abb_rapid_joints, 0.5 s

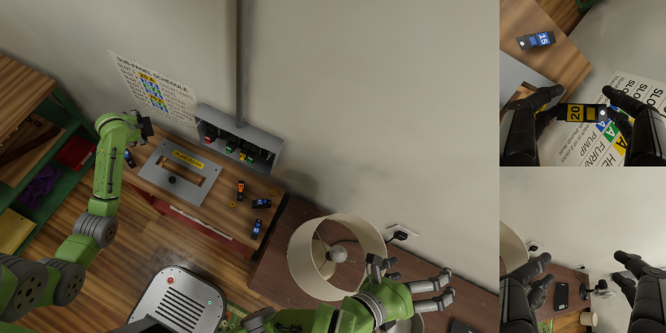R joints 41 8 61 100 43 -121 66, 481 -538 1369, 72 -61 -33, -4 -51 86, 90, tips 18 -53 146, 18 53 147, -18 53 147, -18 -53 147. L joints 14 3 45 77 29 -118 -117, 603 380 1033, 42 30 -86, 63 58 51, 55, tips 18 35 147, 18 -35 146, -18 -43 147, -18 42 147. Torso joints 765. Base. Camera 296 -211 1972, 36 14 -92, 45 -89 4
T_ROB_R: MoveAbsJ [41.0,7.8,60.5,100.5,42.6,-121.4,66.1], vmax, fine, tool0;
T_ROB_R: g_MoveTo 90.5;
T_ROB_R: Set_thumb [18.4,-53.0,146.3];
T_ROB_R: Set_index [18.4,53.4,146.9];
T_ROB_R: Set_middle [-18.4,53.4,146.9];
T_ROB_R: Set_ring [-18.4,-53.4,146.9];
T_ROB_L: MoveAbsJ [14.3,3.3,44.8,77.1,28.7,-117.8,-117.0], vmax, fine, tool0;
T_ROB_L: g_MoveTo 54.5;
T_ROB_L: Set_thumb [18.4,35.4,146.8];
T_ROB_L: Set_index [18.4,-35.1,146.3];
T_ROB_L: Set_middle [-18.4,-43.3,146.9];
T_ROB_L: Set_ring [-18.4,42.1,146.9];
Set_torso [764.7];
Set_base [0.0,0.0,0.0];

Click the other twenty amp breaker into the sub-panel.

T_ROB_R: g_MoveTo 91.0;
T_ROB_R: Set_thumb [18.4,-53.1,146.3];
T_ROB_R: Set_index [18.4,54.0,146.1];
T_ROB_R: Set_middle [-18.4,54.0,146.1];
T_ROB_R: Set_ring [-18.4,-53.9,146.1];
T_ROB_L: MoveAbsJ [13.9,-7.4,49.8,86.2,35.9,-112.4,-98.6], vmax, fine, tool0;
T_ROB_L: g_MoveTo 54.9;
T_ROB_L: Set_thumb [18.4,35.1,146.3];
T_ROB_L: Set_index [18.4,-35.1,146.8];
T_ROB_L: Set_middle [-18.4,1.2,133.9];
T_ROB_L: Set_ring [-18.4,-1.3,133.9];
Set_base [-0.1,0.0,0.0];
